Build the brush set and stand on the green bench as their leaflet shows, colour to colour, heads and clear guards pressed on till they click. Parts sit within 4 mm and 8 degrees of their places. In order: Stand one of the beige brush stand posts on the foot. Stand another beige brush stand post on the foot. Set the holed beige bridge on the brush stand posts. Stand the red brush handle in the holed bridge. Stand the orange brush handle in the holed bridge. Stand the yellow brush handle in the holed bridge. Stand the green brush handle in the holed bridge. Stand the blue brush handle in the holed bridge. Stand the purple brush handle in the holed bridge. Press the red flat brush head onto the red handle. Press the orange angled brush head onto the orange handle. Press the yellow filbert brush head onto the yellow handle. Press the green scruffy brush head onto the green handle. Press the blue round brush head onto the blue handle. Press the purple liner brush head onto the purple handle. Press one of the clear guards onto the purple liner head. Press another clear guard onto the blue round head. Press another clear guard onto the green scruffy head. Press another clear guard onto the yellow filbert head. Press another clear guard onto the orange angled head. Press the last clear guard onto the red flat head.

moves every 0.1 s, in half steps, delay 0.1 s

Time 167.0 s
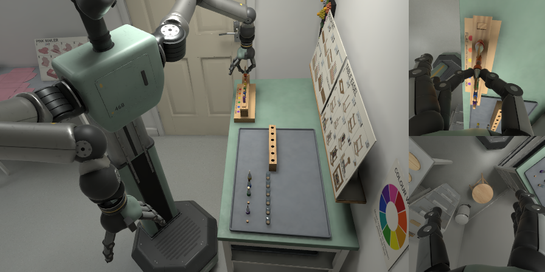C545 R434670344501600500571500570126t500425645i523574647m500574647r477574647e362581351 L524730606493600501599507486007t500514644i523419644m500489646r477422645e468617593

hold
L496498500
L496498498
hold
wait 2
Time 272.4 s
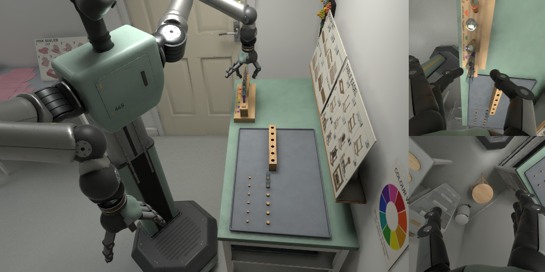C545 R434670343500600500571500570126t500425645i523574647m500574647r477574647e362581352 L525718571495600502599505487048t500533645i523401632m500468646r477399630e470610591

L505518396498500502500e557526491
L505524398
L507528398
L505530398
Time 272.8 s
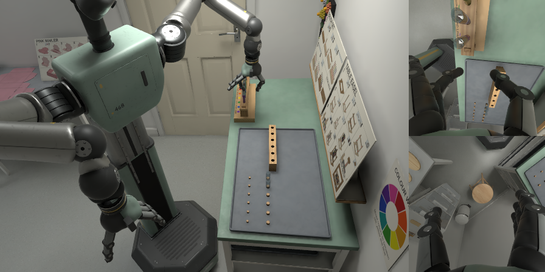C545 R434670344501600499571500570126t500425645i523574647m500574647r477574647e362581352 L527723548494600501599506487048t500533645i523401632m500468646r477398629e484615587

L505530400
L505530400
L507528400
L505528398
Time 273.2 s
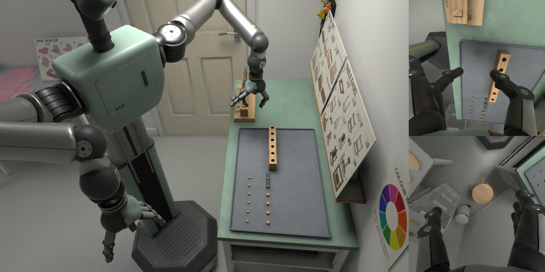C545 R434670344500600500571500570126t500425645i523574647m500574647r477574647e361581352 L528730526494600501599506486048t500533645i523401632m500468646r477398629e502623578

L505530400
L505530402
L505528400498502500500
L507528398
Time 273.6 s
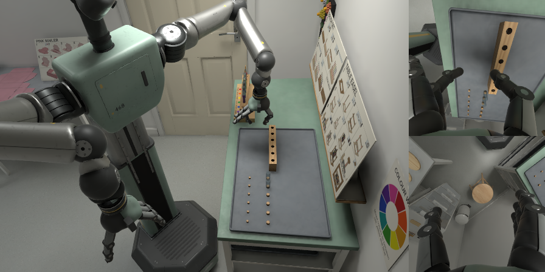C545 R434670344500600499571500570126t500425645i523574647m500574647r477574647e361581352 L530737504494600501599506486048t500533645i523401632m500468646r477398629e518632563

L507528400500500500500
L505528400e554534406
L505530400
L507528398
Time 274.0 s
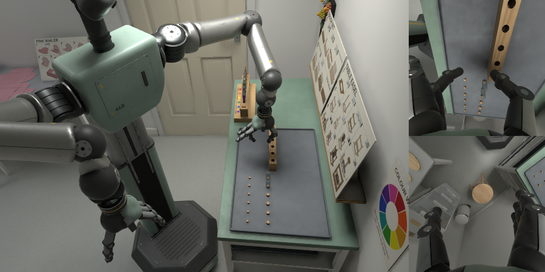C545 R434670344500600499571500570126t500425645i523574647m500574647r477574647e361581352 L532744481494600501599506486048t500533645i523401632m500468646r477398629e529640543

L505528400
L505528400498500500500
L504530406
L504532412
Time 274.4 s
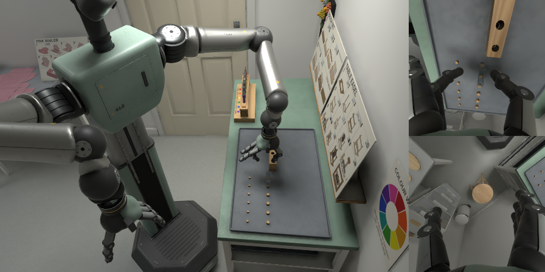C545 R434670343501600500571500570126t500425645i523574647m500574647r477574647e361581352 L533751459493600501599507486048t500533645i523401632m500468646r477398629e534648522

L503528438
L501522464
L499512486
hold
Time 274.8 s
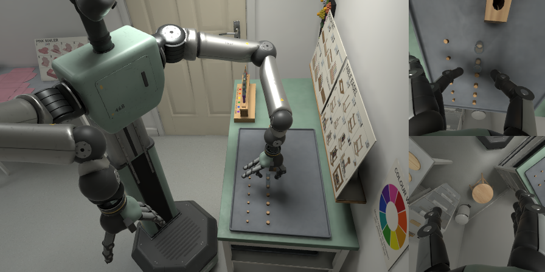C545 R434671343501600500571500570126t500425645i523574647m500574647r477574647e361581352 L534757447493600501599507486048t500533645i523401632m500468646r477398629e534652512

hold
hold
L498508502t500498500i500496497m500501500
L498520502t500495500m500505500
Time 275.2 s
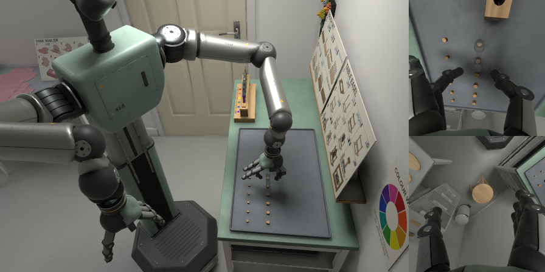C545 R434670344501600500571500570126t500425645i523574647m500574647r477574647e361581352 L534757447494600501599506486048t500533645i523401632m500468646r477398629e534652512

L498534502
L498542502t500495500m500505500
L498536502t500495500m500505500
L498524502t500495500m500504500
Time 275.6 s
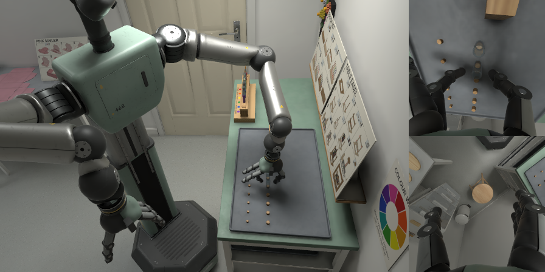C545 R434670343501600500571500570126t500425645i523574647m500574647r477574647e361581352 L534765447493600501599507486037t500528645i523398629m500473646r477398629e533656509

L498510502t500495500m500504500
Lt500495500m500504500
L500498502t500495500m500504500
Lt500495500m500504500
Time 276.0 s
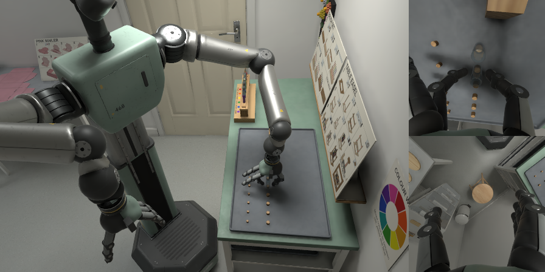C545 R434670343501600500571500570126t500425645i523574647m500574647r477574647e361581352 L534767447493600501599507486027t500523645i523397629m500478646r477398629e533657509

Lt500495500m500504500
Lt500495500m500504500
Lt500495500m500504500
Lt500495500m500504500
